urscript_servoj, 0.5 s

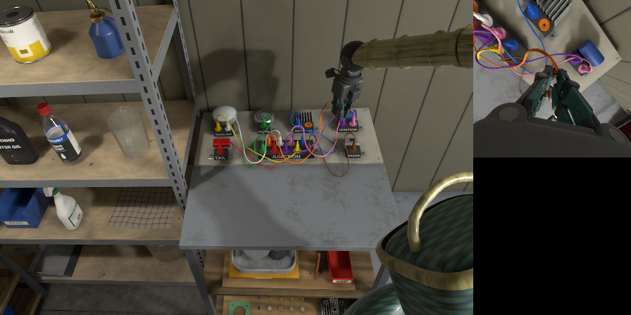R joints 138 17 26 87 -35 -56 12, 853 -166 980, 10 4 -99, 27 -96 -1, 11. Torso joints 511. Base. Camera -71 274 1845, 68 -5 -73, -17 -98 -9
servoj([2.4088, 0.2937, 0.4538, 1.5222, -0.6035, -0.9698, 0.2170])
rq_move(231)
set_torso([0.511])
set_base([0.000, 0.000, 0.0000])

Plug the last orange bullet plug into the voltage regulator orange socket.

servoj([2.3451, 0.0943, 0.3542, 1.4825, -0.6014, -0.6615, 0.6215])
rq_move(255)
set_torso([0.510])
set_base([0.000, 0.000, -0.0002])
